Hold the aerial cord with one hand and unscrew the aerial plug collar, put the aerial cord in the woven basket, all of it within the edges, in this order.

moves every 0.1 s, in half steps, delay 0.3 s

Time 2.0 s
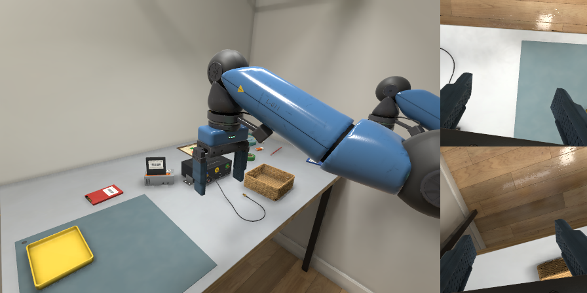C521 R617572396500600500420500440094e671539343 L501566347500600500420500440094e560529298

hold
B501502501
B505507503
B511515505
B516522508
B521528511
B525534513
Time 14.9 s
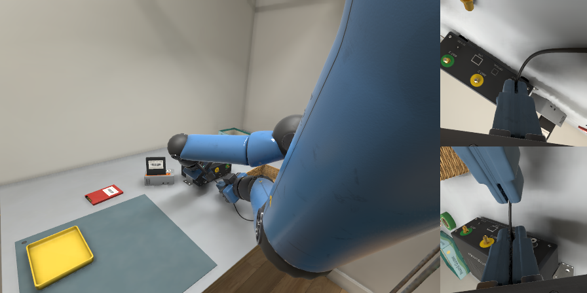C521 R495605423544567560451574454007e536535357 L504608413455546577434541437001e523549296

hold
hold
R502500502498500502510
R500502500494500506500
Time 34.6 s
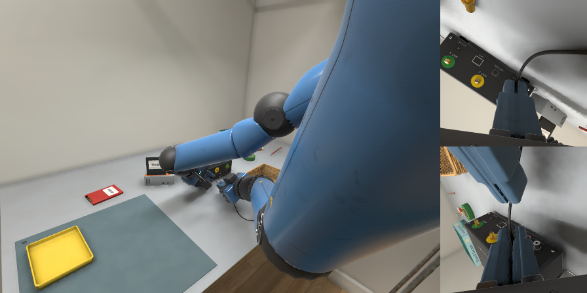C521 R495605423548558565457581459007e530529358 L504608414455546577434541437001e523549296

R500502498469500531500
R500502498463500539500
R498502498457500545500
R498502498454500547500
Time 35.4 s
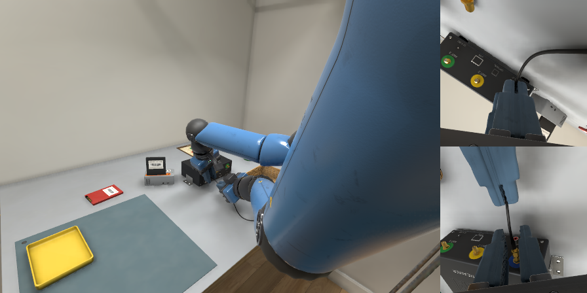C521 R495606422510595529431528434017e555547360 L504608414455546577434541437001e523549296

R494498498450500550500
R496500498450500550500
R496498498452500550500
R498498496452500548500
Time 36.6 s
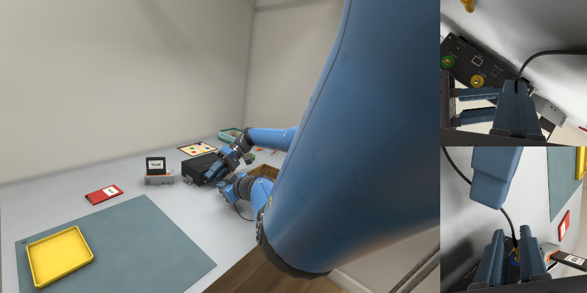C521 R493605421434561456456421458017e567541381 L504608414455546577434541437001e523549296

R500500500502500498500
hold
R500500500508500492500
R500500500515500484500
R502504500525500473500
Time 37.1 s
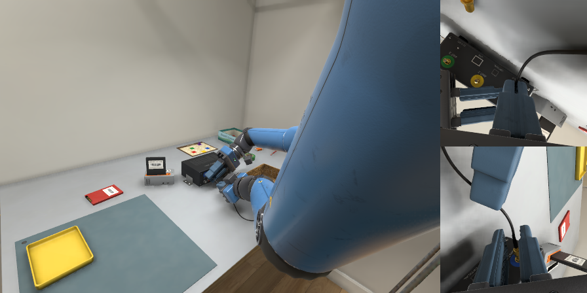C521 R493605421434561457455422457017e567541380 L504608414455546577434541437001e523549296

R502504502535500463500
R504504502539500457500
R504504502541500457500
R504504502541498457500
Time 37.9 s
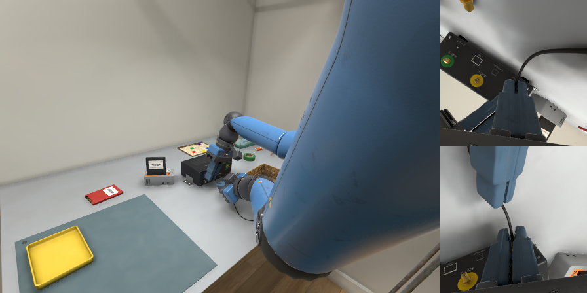C521 R494606422475597496429479433007e561548364 L504608413455546577434541437001e523549296

R506500500539498457500
R506500500539500457500
R506500498539500457500
R508500498537500459500
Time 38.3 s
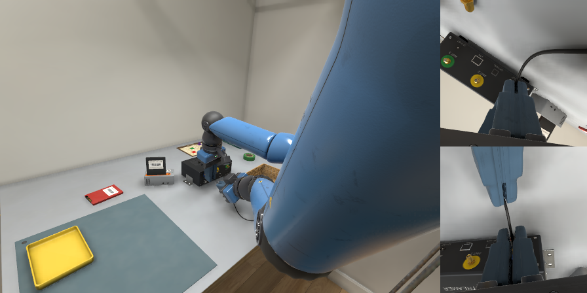C521 R495606422508596527430525433007e553546359 L504608413455546577434541437001e523549296

R506500498535500461500
R506500496529500465500
R504500496523500473500
R504500496515500482500
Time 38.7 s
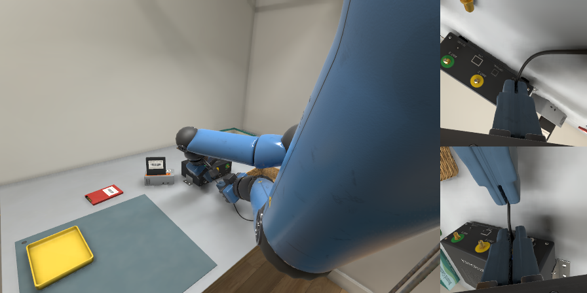C521 R495605423536576554444564448007e542540356 L504608414455546576434541437001e523549296

R504502496504500492500
hold
R504502494
hold
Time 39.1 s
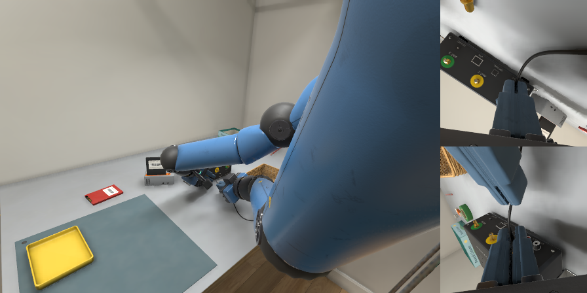C521 R496605423548558566457581460007e532531357 L504608414455546577434541437001e523549296

hold
R500498498500500500500
hold
hold
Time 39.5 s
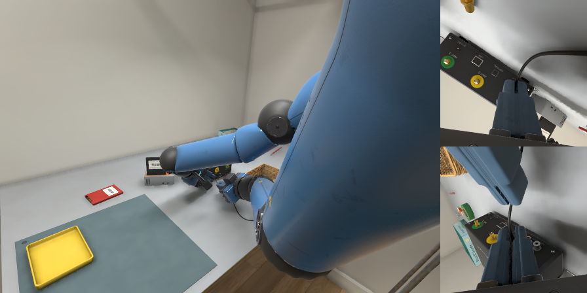C521 R496605423548558566457581460007e532531357 L504608414455546576434541437001e523549296

hold
R500498498500500500500
hold
hold
hold
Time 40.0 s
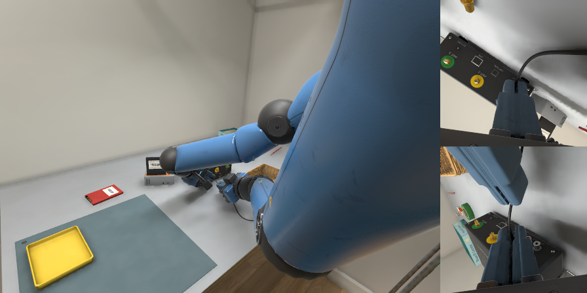C521 R496605423548558566457581459007e532531357 L504608414455546576434541437001e523549296

R502500496498500502510
R502502496494502506500
R502504496486502512500
R500504496479500519500
R498506498469500531500
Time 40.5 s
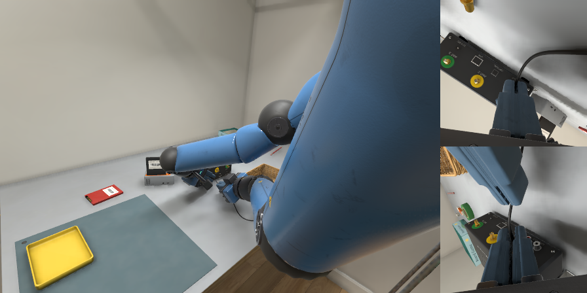C521 R496605423547560565456580459007e534533357 L504608414455546576434541437001e523549296

R496502502463500539500
R498502502461500543500
R498502498459500543500
R496502498459500543500
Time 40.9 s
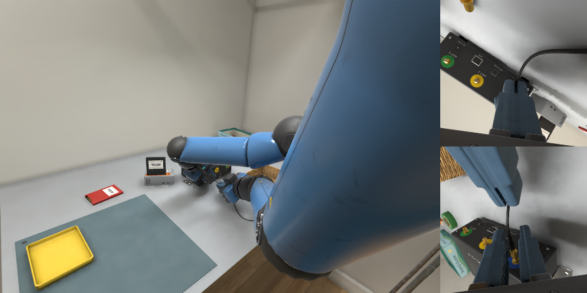C521 R495606423534579551443561445017e546543357 L504608413455546577434541437001e523549296

R496500498461500541500
R498500498469500533500
R498500498477500523500
R498500498488500512500
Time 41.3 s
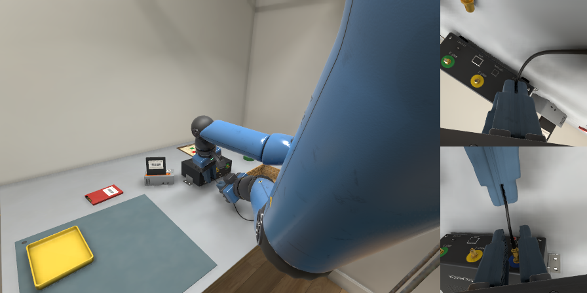C521 R495606422505597524429520432017e556547361 L504608414455546577434541437001e523549296

hold
hold
R500500500502500498483
R502500500504500496500
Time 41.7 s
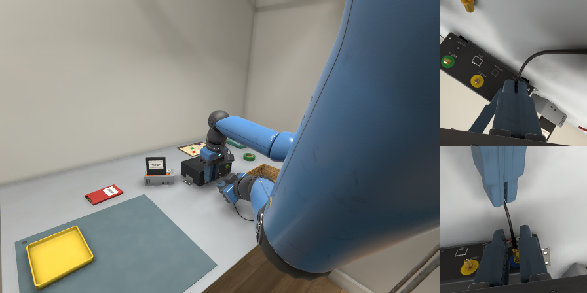C521 R494606422490599510428500431017e559547362 L504608414455546577434541437001e523549296

R502500500510500490500
R502500500517500483500
R502498502529500469500
R504498502539500459500
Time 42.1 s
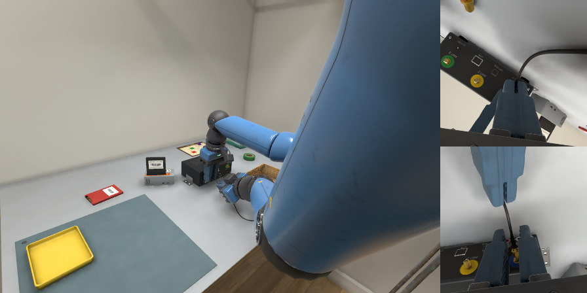C521 R494606422493599512428503431008e558547362 L504608414455546577434541437001e523549296

R504498502541500457500
R504498500541500455500
R506498498541500457500
R506498498539500459500
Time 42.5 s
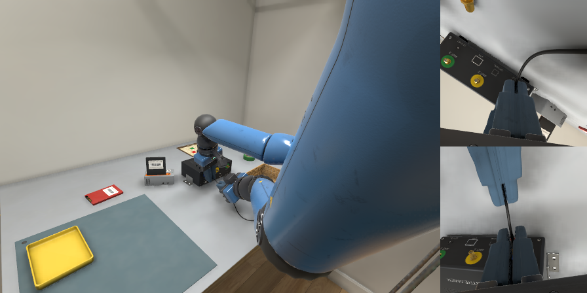C521 R495606423517592535433537436007e550545358 L504608414455546577434541437001e523549296

R504498498531500467500
R502498498523500475500
R500498500512500486500
R500498498504500496500
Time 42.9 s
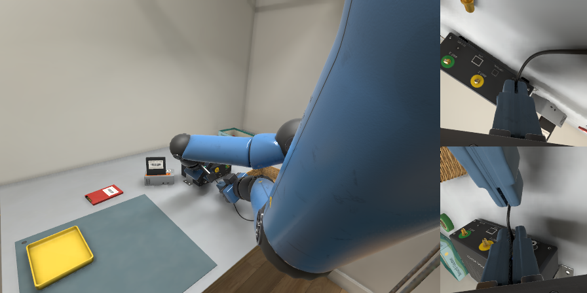C521 R496606423543568560451573453007e537537356 L504608414455546576434541437001e523549296

R502500500
hold
hold
hold
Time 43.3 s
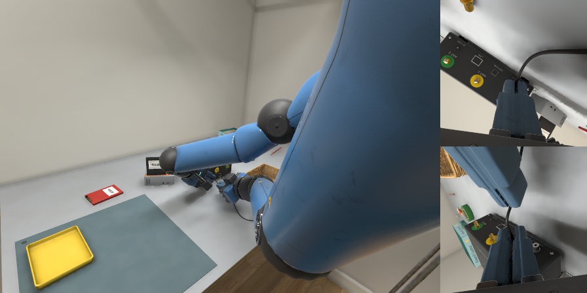C521 R496605423548558565457581459007e532531357 L504608414455546577434541437001e523549296

R504500494 L504500494
R506500492498500502500 L510500488
R506500494490500510500 L510498490
R504500496481500519500 L506498496
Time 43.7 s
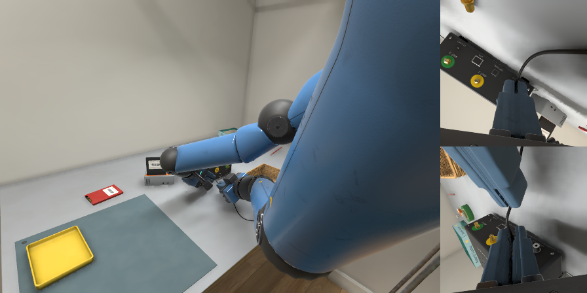C521 R496605423548559565457581459007e533532357 L504608413455546577434541437001e523549295

R502502498477500525500
R500502498471500529500 L502500498
R500502496465500537500 L502500498
R500502494461500543500 L502500498
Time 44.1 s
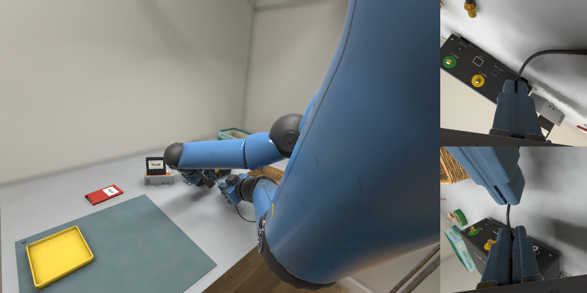C521 R497606421541570559449571451007e543542355 L506608412455546577434541437001e524550294

R500502494459500545500 L504500496
R498500496457500545500
R498500496457500543500 L502498498
R498500496467500533500
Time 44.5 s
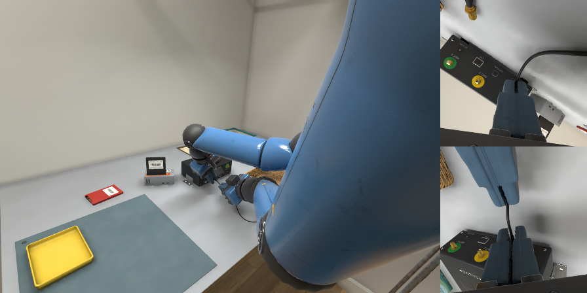C521 R497606420517592536433538436007e556548356 L506608411455546577434541437001e524550293

R498500498485500516500 L500500498
L500500498
R500500498500500500500
hold
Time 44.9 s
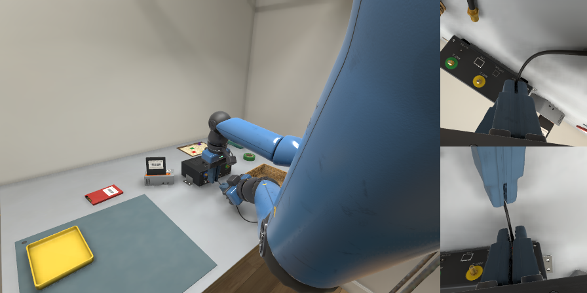C521 R497606419491599510428500431007e562549360 L506608411455546577434541437001e524551293

hold
hold
L500500500500500500540
R500498500 L500500500500500500540
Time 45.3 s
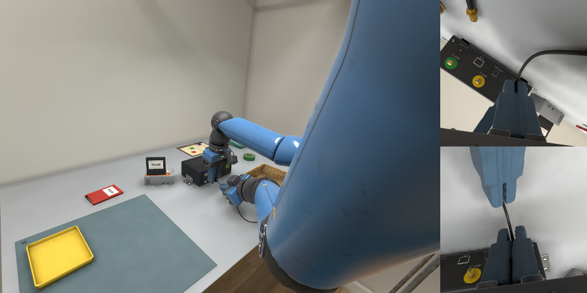C521 R497606419490599510428500431007e562549360 L506608411455546577434541437001e524551293

R500498500 L500500500500500500540
L500498500500500500540
L500498500500500500540
L500500498500500500540
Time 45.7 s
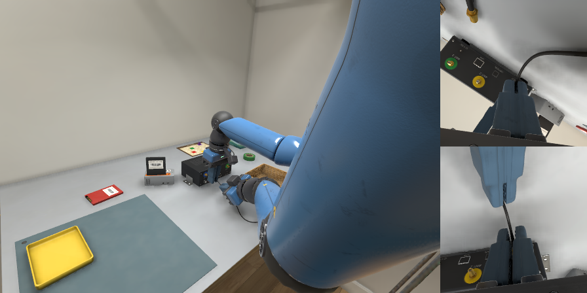C521 R497606419490599510428500431007e562549360 L506608411455546577434541437014e524551293

hold
hold
hold
hold
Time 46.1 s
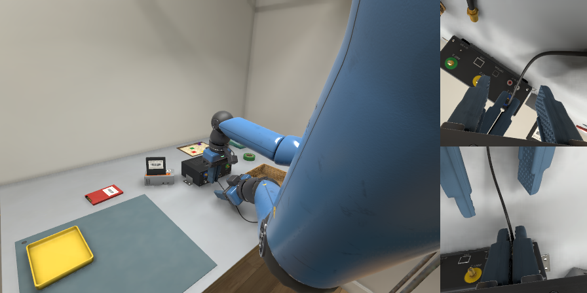C521 R497606419490599510428500431007e562549360 L506608411455546576434541437070e524551292

L500496494
L503480466
R502496498502500502500 L500464436
R506480492512500510500 L481458423
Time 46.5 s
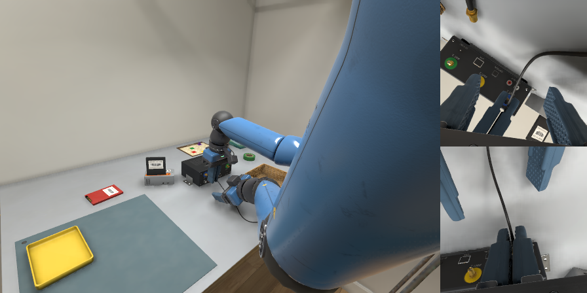C521 R497606419490599510428500431007e562549360 L506607410455546577434541437075e524551292

R510462488521500521500 L459460423
R512454486527500527500 L450464428500506504500
R512452488527498527500 L454466436500516506500
R514450490525496527500 L469474457500524508500
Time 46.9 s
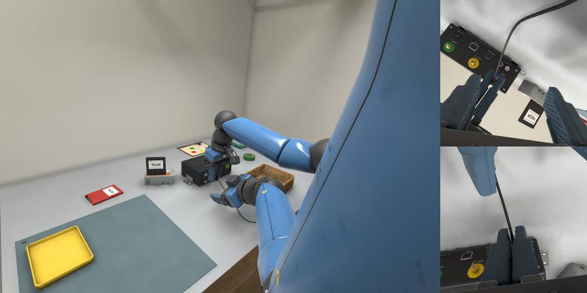C521 R498602418482597518428500431007e567553354 L502600395455546576434541437075e521558272

R516450495523492527500 L485484475498530510500
R520452499523488527500 L493488484498532510500
R522452501521486529500 L494486486500534510500
R522452499519484529500 L494486486498534512500
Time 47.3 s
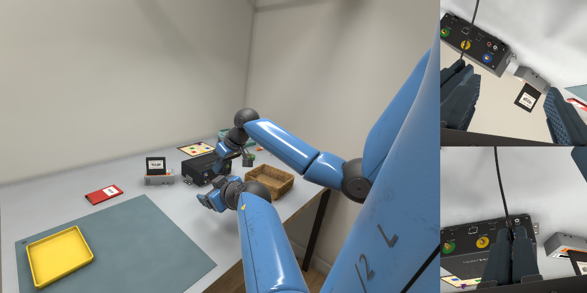C521 R501591416463586535430499428007e580558343 L496594385467545583422536449075e519560257

R522450501519482527500 L495488484498534512500
R522452501519482527500 L497488484498534510500
R522452501519480527500 L497486484498534510500
R524450501519480527500 L497488484500534512500
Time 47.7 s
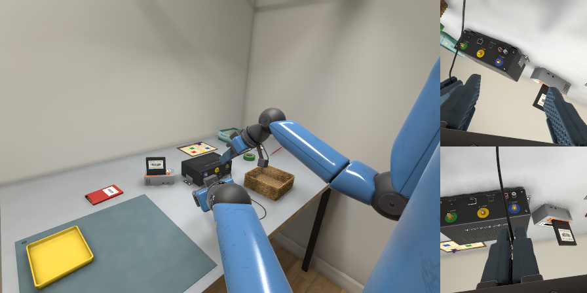C521 R506580416441570541440497420007e591560334 L494591382485544588409529470075e519560252

R524446499517480527500 L497488484500534512500
R526438499515480527500 L497488482498536510500
R528430499513478526500 L497488482498536510500
R528420497511476526500 L497488482498534512500
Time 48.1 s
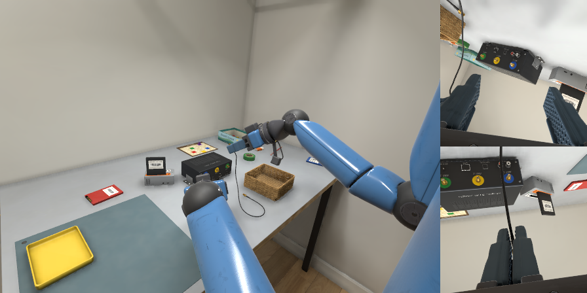C521 R511569416423551539454498411007e596560326 L493589378504545589402521494075e520560251

R528410497509474526500 L495488482498534512500
R530406497507472526500 L495488482498534510500
R532404497505472524500 L495488482498534510500
R532402497505474522500 L495490482498534510500
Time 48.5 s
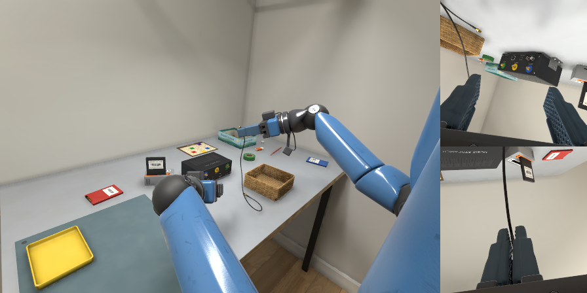C521 R518551415409531527471498404007e594560327 L492586374524548585403513521075e518560255

R530400497503478518500 L495490480498534510500
R526398497502482514500 L495490478496534510500
R524398497502484510500 L495488478496534510500
R522400497502488506500 L495488478498534510500
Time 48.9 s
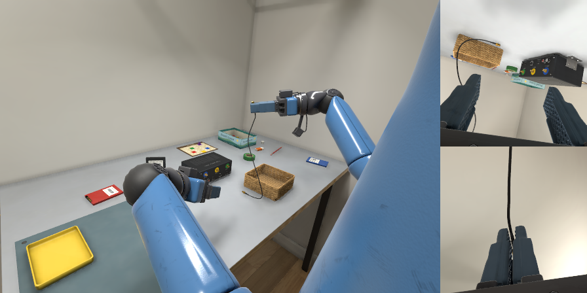C521 R525530414401514510489499401007e592560339 L491583369542551575411506545075e514559260

R522400501500490502500 L493490480498532510500
R530406511500492500500 L494494488498520506500
R539416525500494500500
R550438548
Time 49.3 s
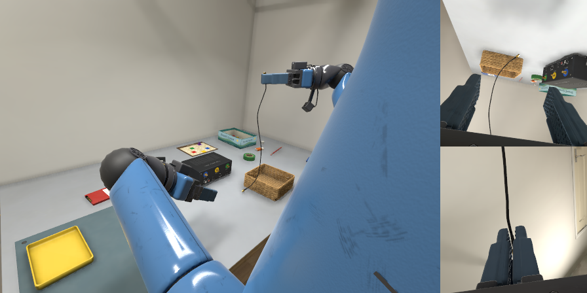C521 R531507414400509501499500400007e592557355 L490581364555556562425500566075e508558267

R560464566500498502500
R562484576
R559496578500500500500
R556500574
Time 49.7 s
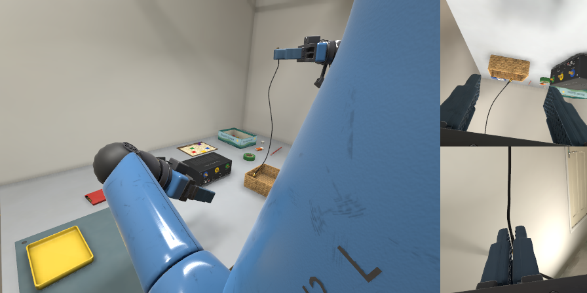C521 R542493424400509498502500400007e596549374 L489581364556557560427500568075e507558268

R548500564
R529500537
hold
hold
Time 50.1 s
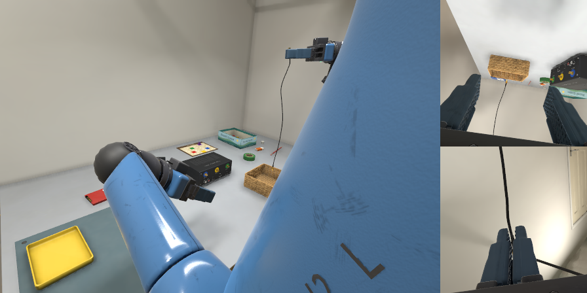C521 R554493440400509497503500400007e602542384 L489581364556557560427500568075e507558268

hold
hold
hold
hold
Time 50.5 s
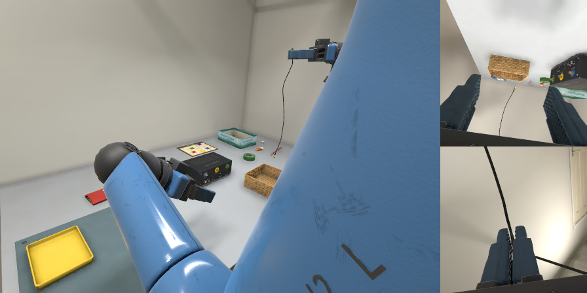C521 R555493441400509498502500400007e603542385 L489581364556557560427500568075e507558268

hold
hold
hold
hold
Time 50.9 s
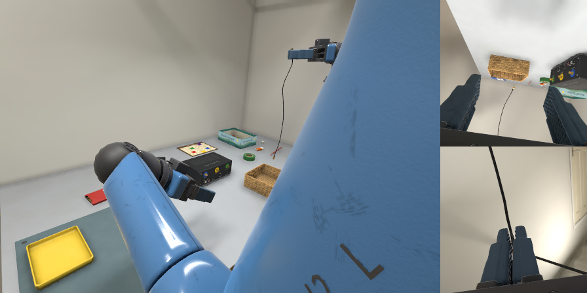C521 R555493441400509498502500400007e603542385 L489581364556557560427500568075e507558268

hold
hold
hold
hold
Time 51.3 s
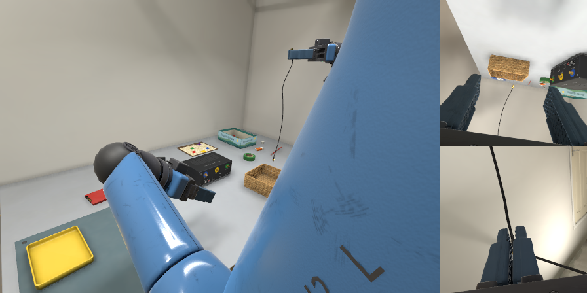C521 R555493441400509498502500400007e603542385 L489581364556557560427500568075e507558268

hold
hold
hold
hold
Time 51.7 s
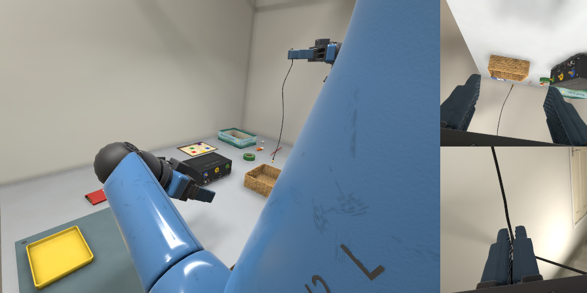C521 R555493441400509498502500400007e603542385 L489581364556557560427500568075e507558268

hold
hold
hold
hold
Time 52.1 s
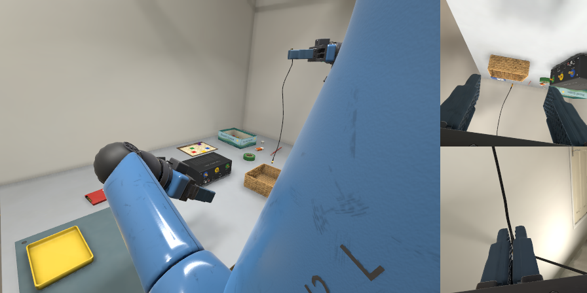C521 R555493441400509498502500400007e603542385 L489581364556557560427500568075e507558268

hold
hold
hold
hold
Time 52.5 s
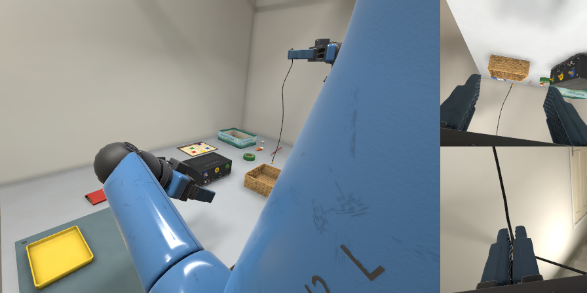C521 R555493441400509498502500400007e603542385 L489581364556557560427500568075e507558268

hold
hold
hold
hold
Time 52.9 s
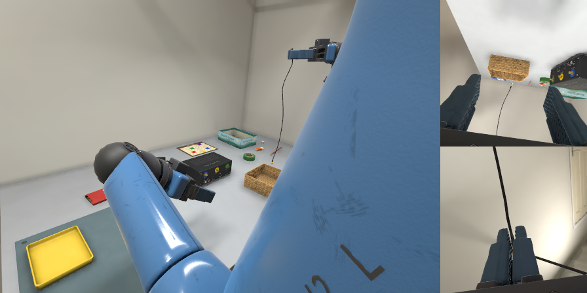C521 R555493441400509498502500400007e603542385 L489581364556557560427500568075e507558268

hold
hold
hold
hold
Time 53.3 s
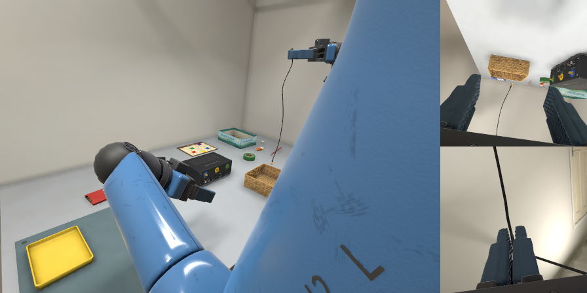C521 R555493441400509498502500400007e603542385 L489581364556557560427500568075e507558268

hold
R504536500
R506574500
R504590500
R500590496
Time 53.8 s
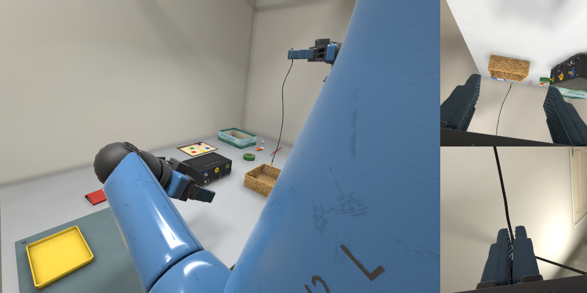C521 R555494441400509498503500400007e603543383 L489581364556557560427500568075e507558268

R493586484
R485578467
R475570455
R468562447
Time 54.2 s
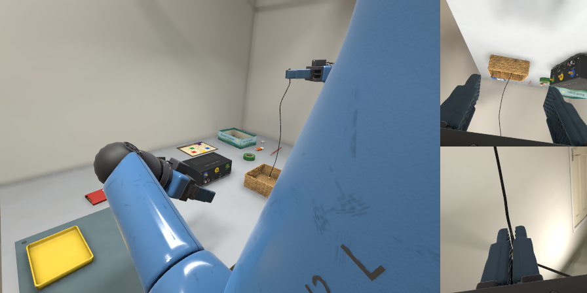C521 R556514441400509498503500400007e601550373 L489581364556557560427500568075e507558268

R462562451
R457564465
R462568497502498500500
R473572529504500498500
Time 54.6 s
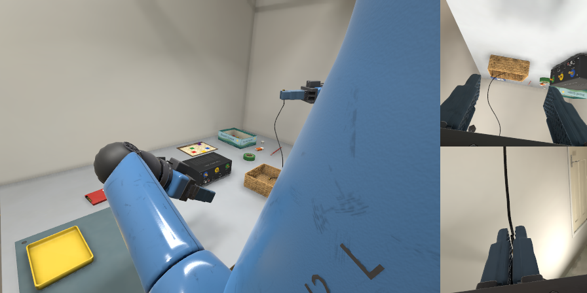C521 R549529431400509498502500400007e597556358 L489581364556557560427500568075e507558268

R492574548508500494500
R512576552513500484500
R530576547513506466500
R543580537512512450500
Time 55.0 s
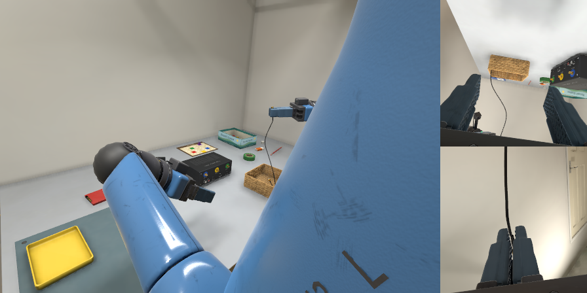C521 R542545432400509497503503400007e595556357 L489581364556557560427500568075e507558268

R551584518510522442500
R554586500508530436500
R551586480506530432500
R541582465502526432500
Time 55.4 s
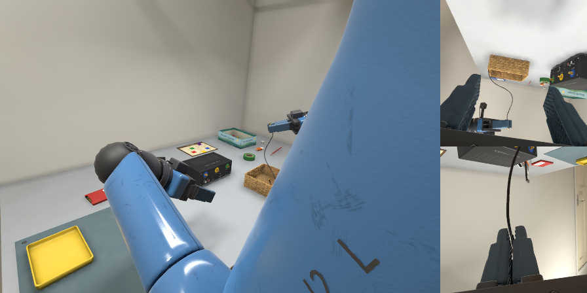C521 R550563442407537505500511401007e596556359 L489581364556557560427500568075e507558268

R528580453496522436500
R514578448494518444500
R496576450492512454500
R481576455489508462500
